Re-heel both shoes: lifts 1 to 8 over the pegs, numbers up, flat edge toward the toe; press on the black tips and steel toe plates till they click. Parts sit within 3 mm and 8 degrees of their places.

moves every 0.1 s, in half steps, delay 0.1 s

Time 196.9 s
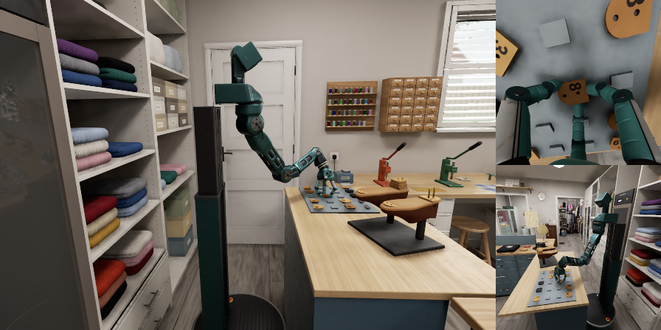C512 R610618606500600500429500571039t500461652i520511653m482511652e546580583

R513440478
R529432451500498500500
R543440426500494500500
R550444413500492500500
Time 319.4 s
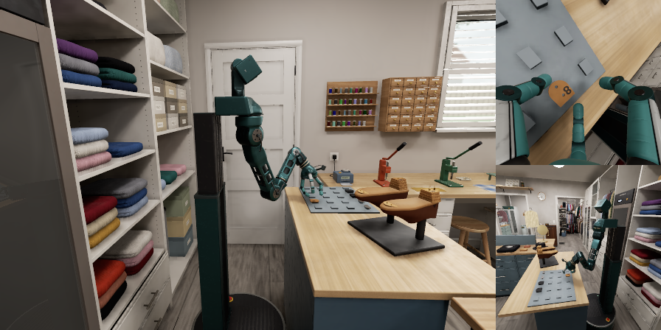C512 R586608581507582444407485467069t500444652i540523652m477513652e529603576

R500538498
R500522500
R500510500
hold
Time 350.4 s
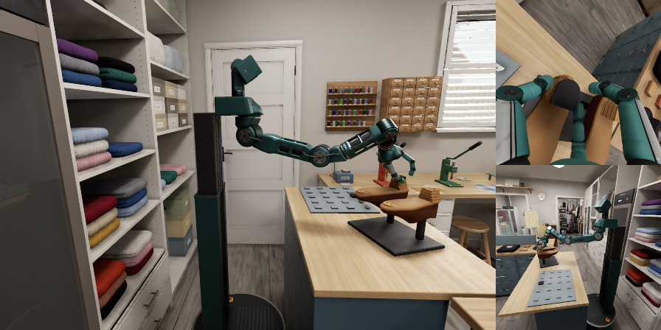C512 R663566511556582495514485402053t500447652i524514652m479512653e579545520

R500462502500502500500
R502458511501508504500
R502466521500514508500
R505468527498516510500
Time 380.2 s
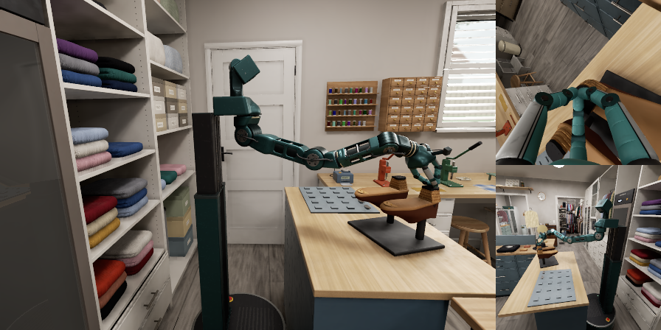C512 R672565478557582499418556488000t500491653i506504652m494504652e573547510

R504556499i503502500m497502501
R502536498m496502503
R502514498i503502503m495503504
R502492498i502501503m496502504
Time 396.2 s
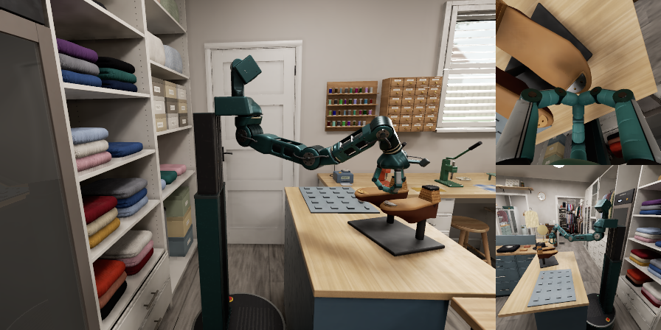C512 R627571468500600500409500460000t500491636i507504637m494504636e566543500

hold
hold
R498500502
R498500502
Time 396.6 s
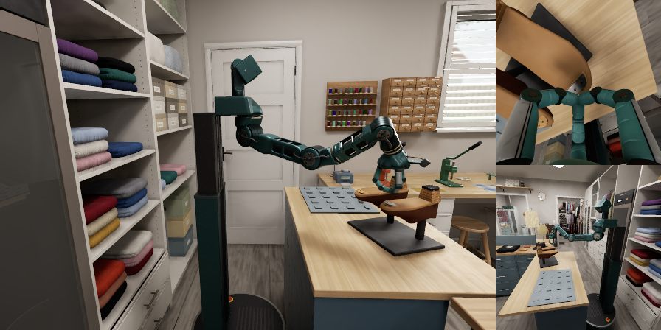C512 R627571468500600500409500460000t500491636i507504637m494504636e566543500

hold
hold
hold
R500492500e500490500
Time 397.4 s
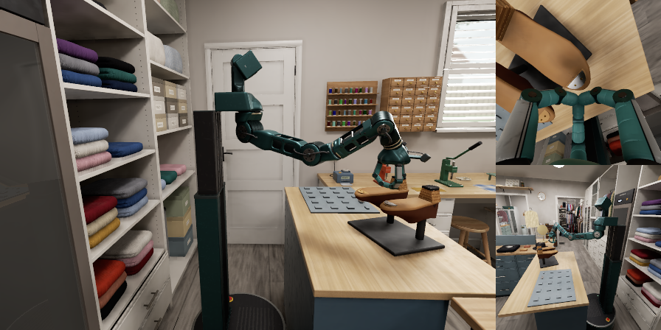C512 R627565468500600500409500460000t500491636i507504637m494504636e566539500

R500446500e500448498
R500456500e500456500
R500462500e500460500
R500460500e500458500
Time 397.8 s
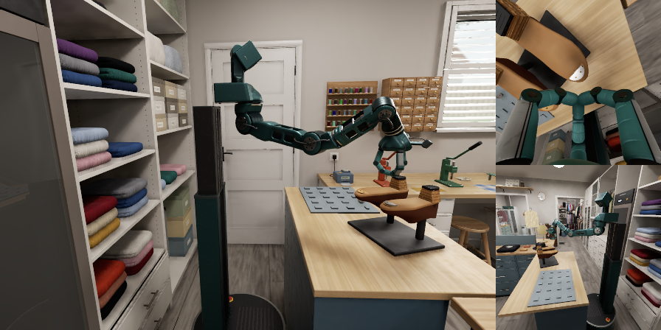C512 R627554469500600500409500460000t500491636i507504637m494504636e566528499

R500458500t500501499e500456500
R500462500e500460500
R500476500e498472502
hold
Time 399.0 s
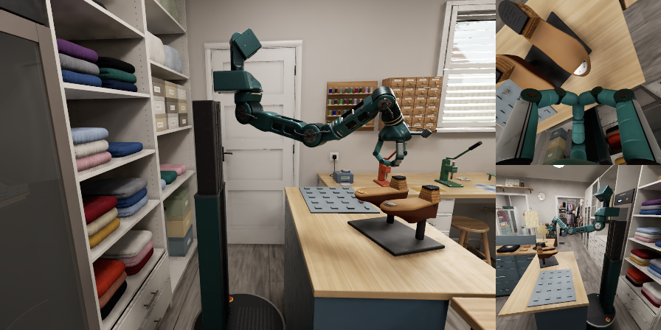C512 R628548473500600500409500460004t500489636i509505636m492505636e567521501

R523546595500502500500t500487501
R523548597t500494499
R521548596i502501500m497501500
R521548596t500500499
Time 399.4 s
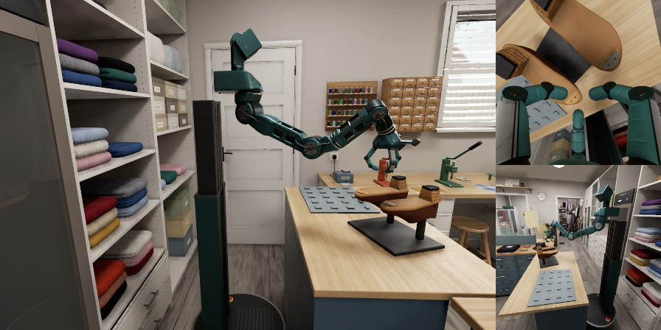C512 R632556490500600500408500460037t500473637i523513636m476514636e568535513

R521548596m501500500
R521548596502502500500
R521548596
R523548595500502500500t500501500m501499500
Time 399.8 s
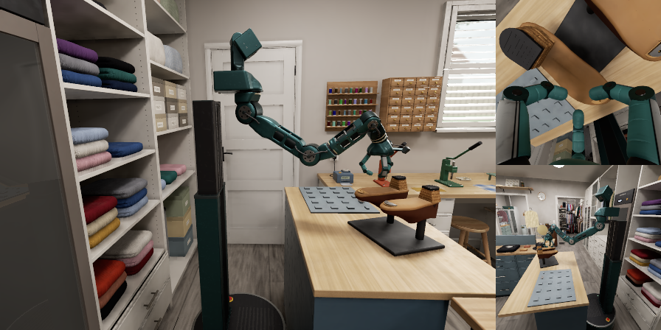C512 R637568513500600500408500461037t500473636i523513636m476514636e569545525

R523548597
R521548594
R519552594
R520556590500502500500
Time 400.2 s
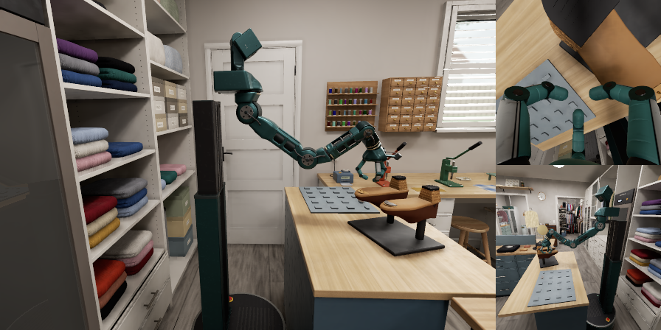C512 R642578533500600500408500462036t500474636i523513636m477513636e569551538

R521560588
R519564588
R519564586
R519564586
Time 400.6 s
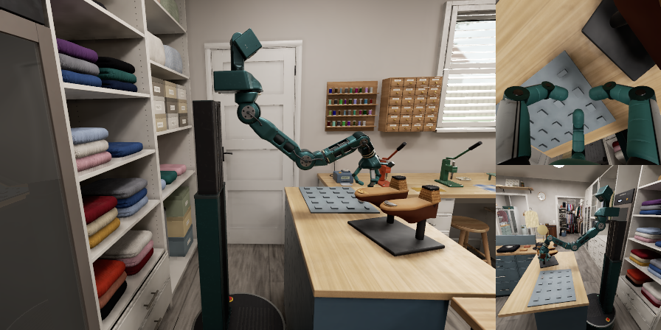C512 R646591552499600500407499463036t500474636i523513636m477513636e567554548

R521564588
R521562588500502498500
R520558582
R516552571
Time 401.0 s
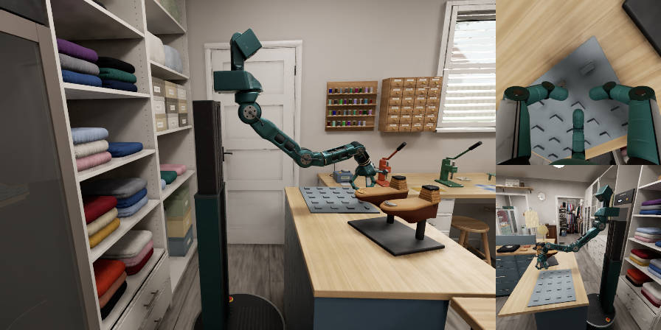C512 R650605570499600500407499463036t500474636i523513636m477513636e568554558

R511540553
R506520528
hold
hold
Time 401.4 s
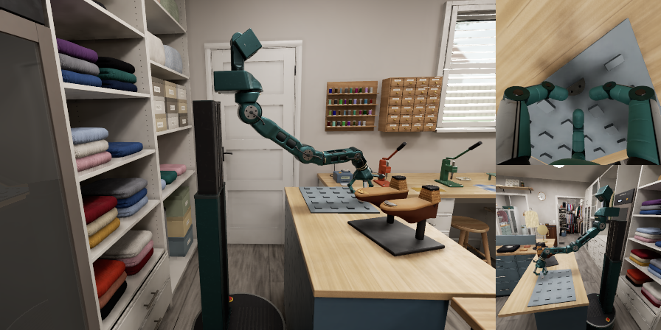C512 R652611579500600500407500463036t500474636i523513636m477513636e571550564

hold
hold
hold
R502500498
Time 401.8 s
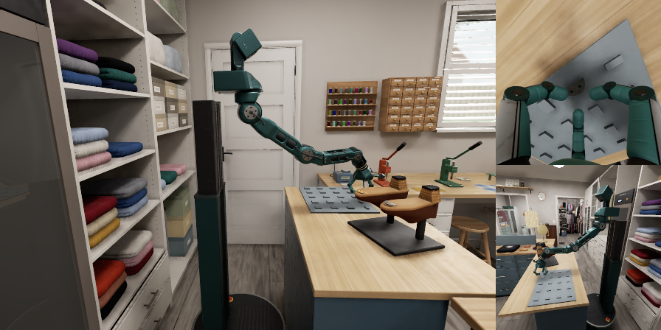C512 R652611579500600500407500463036t500474636i523513636m477513636e570550564

hold
hold
hold
R498526502
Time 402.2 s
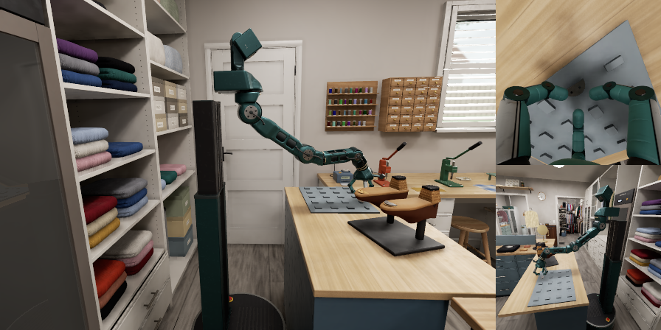C512 R652611579500600500407500463036t500474636i523513636m477513636e571550563

R496548501
R496546501
R500526500500502500500
R500514500
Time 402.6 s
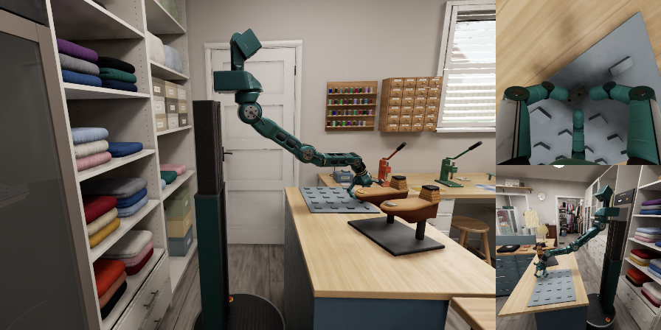C512 R652618579500600500407500463036t500474636i523513636m477513636e571549564

R500508500500500500500
R500504500
hold
hold
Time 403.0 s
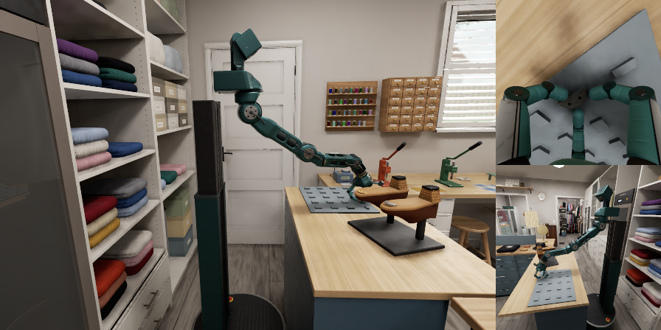C512 R652621579500600500407500464036t500474636i523513636m477513636e572548564

Rt500502500i498499500m502499500
Rt500504500i496498500m504498500
Rt500504500
Rt500504500i496498500m504498500
Rt500503500i496498500m504498500
Rt500503500i496498500m504498500
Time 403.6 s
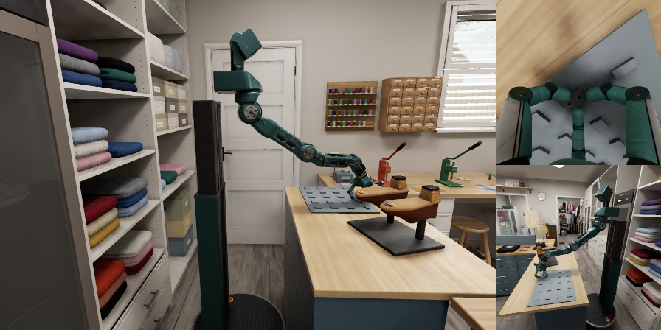C512 R652621579500600500407500464027t500479636i519511636m481511636e572548564

Rt500499500i499500500m501500500
Rt500502498i495497497m505497497
Rt500505495i491495493m509495493
Rt500508495i489494492m511493492
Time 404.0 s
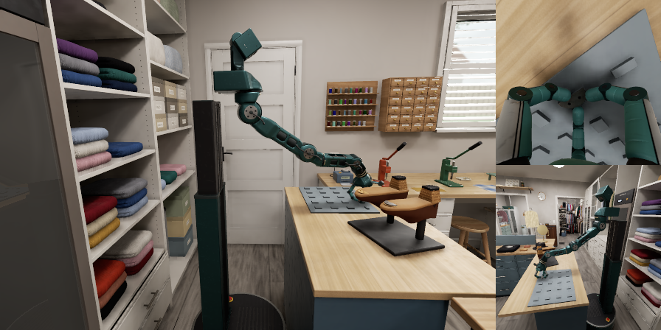C512 R652620579500600500407500464026t500478637i518510637m482511637e572548564

hold
Ri492495495
Rt500510493i493496496m509495494
hold
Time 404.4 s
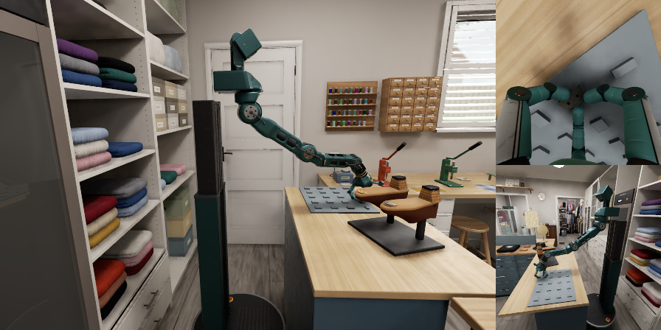C512 R652620579500600500407500464024t500477637i516509635m483510635e572548564

hold
R497470493
R491440482i494495496m508494494
R479426455500498498500t500511493i494495496m508494494
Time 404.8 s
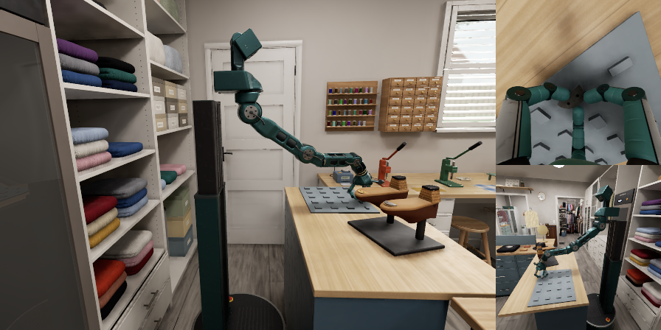C512 R652619579500600500407500464024t500477637i516509635m483510635e571550563

R461432431i494495496m508493495
R454434417500498498500i494495497m508493495
R454436415500496498500i495495497m507493495
R456438415500496498500i495495496m507493494
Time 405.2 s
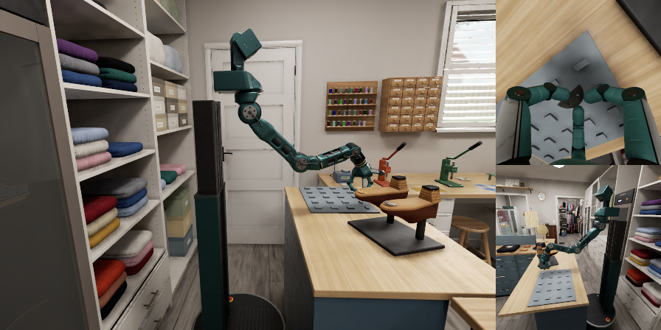C512 R644602564502600500407502463024t500477637i516509635m483510636e563559557

R456438415500496498500i495494496m507493494
R456438415500496498500i495494496m507492494
R455438413498496498500i495494496m507492494
R455438413498496498500t500511492i495494496m507492494
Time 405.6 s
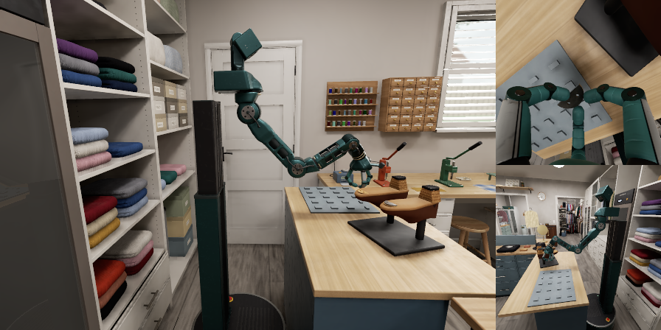C512 R636591549504600501408504460024t500477637i516509635m483510636e558564548

R455440413500496498500i495494496m507492494
R454448409501494496500i496494496m506492494
R452460404i496494496m506492494
R449478402500496498500i496494497m506492495
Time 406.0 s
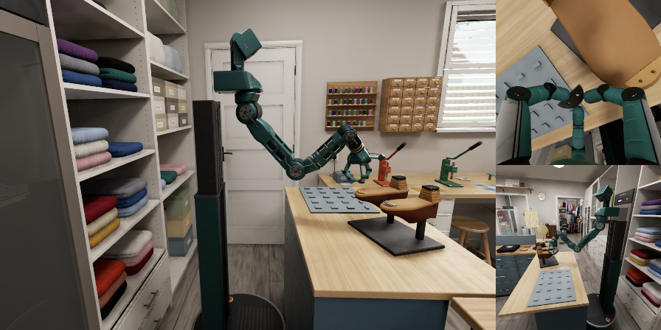C512 R624578528508600501410508457024t500477637i516509635m483510636e556563538

R449492402500496498500i496494497m506492495
R455504413500496498500i496494497m506491495
R463510431i496494497m506491495
R478508461i496494497m506491495
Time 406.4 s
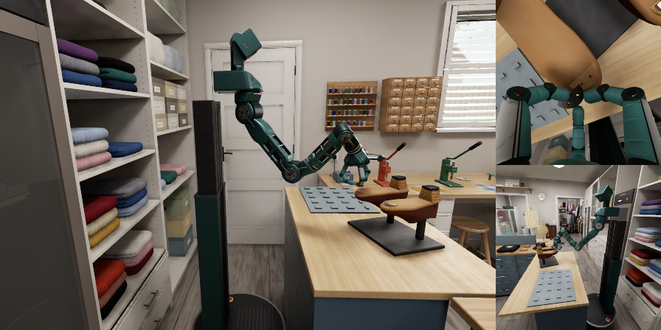C512 R614576509510599501411510454024t500477637i516509635m483510636e551564526

R493504486i497494497m506491495
Ri497494497m505491495
R502500502498500500500i497494497m505491495
Ri497494497m505491495
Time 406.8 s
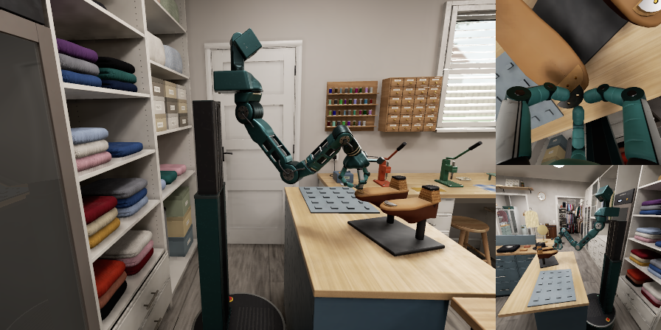C512 R613577505510600501411509454024t500477637i516509636m483510636e549564524

Ri497494497m505491495
R502500498i497494497m505491495
R520504492495500503500i498493497m505491495
R535510487490502508500i498493497m505491495
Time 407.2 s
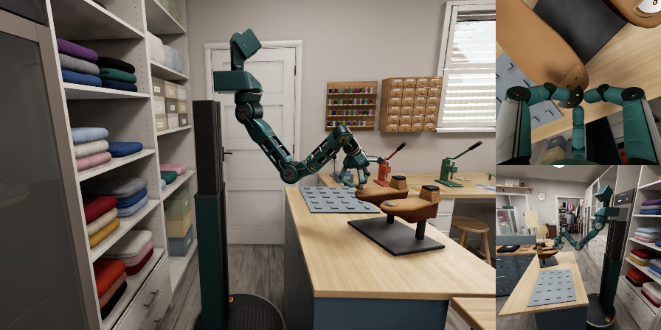C512 R613577505510600501412509454024t500477637i516509636m483510636e549564524

R529510490i498493497m505491495
R513510497t500511492i498493498m505491495
R502508498i498493497m505491495
R498508500i498493497m505491495
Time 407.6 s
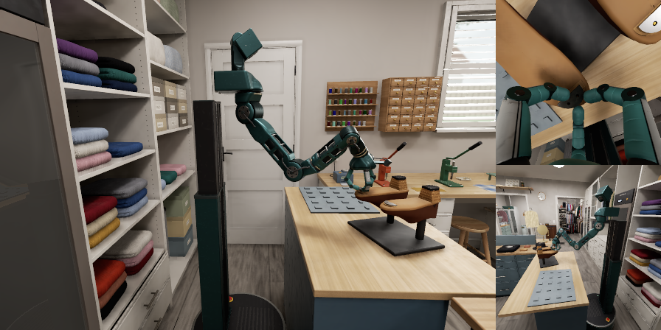C512 R618580503506600496411504455024t500477637i516509636m483510636e553561524

R496508499i498493497m505491495
R498508500i499493497m505491495
R502506500i499493497m505491495
R500504500i499493498m505491496
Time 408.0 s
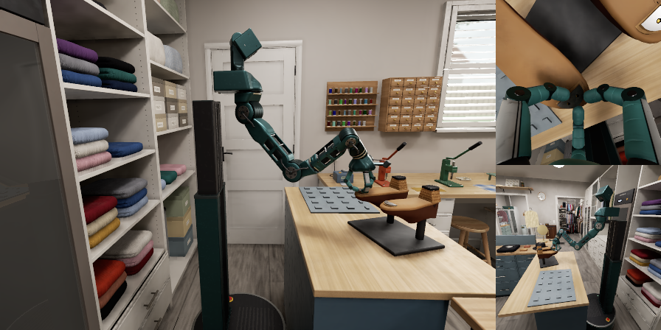C512 R618581503506600496411504455024t500477637i516509635m483510636e552562525

Ri499493498m505491495
Ri499493498m505491495
Rt500509494i498496499m504494497
Rt500503498i500498500m501498499
Rt500499500i501500500m499500500
Rt500498500i501501500m499501500
Rt500498500i502501500m498501500
Rt500497500i503502500m497502500
Rt500495500i507504500m494503500
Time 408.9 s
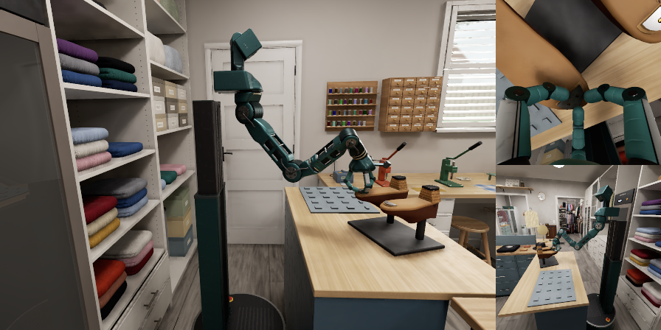C512 R618581503506600496411504455025t500475637i516509636m483510636e552562525

Rt500494500i508505501m492504501
Rt500496500i507504501
Rt500499500
Rm498501500
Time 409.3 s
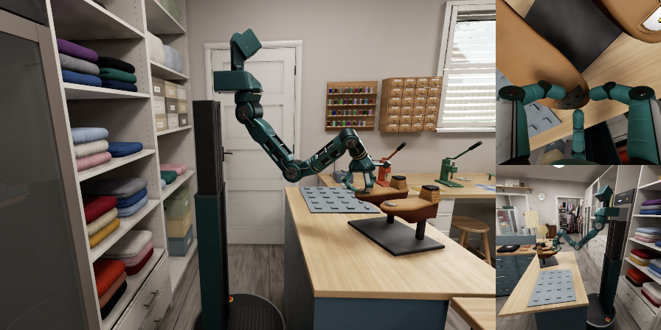C512 R618581503506600496411504455039t500470637i523513636m477513636e552562525

hold
hold
R500494500t500503500i496498500m504497500
R500488500t500506500
R500484500i496498500
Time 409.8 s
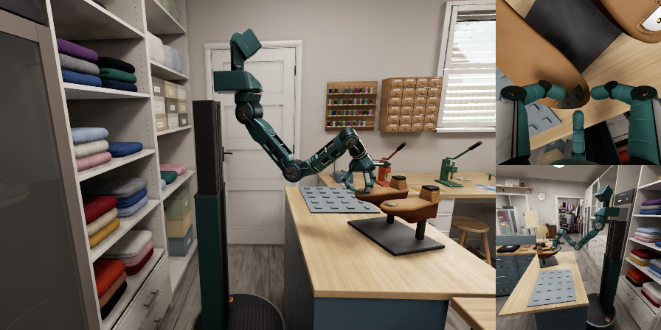C512 R618581503506600496411504455042t500470637i525515636m474515636e552562525

R500484500t500504500i496498500m504497500
R500484500t500503500i496498500m504497500
R502486502t500503500i496498500m504497500
R505490507505506507500t500503500i496498500m504497500
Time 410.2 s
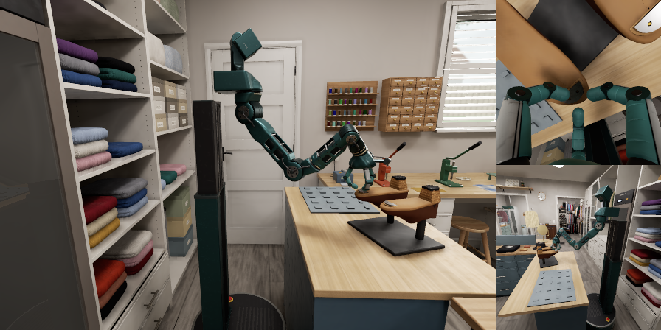C512 R617577503506600496411504455029t500477637i520511636m480511637e553561524

R508496512507510514500t500504500i496498500m504497500
R506502509506508509500t500504500i496498500m504497500
R503506505t500504500i496497500m504497500
R500506500t500504500i496497500m504497500
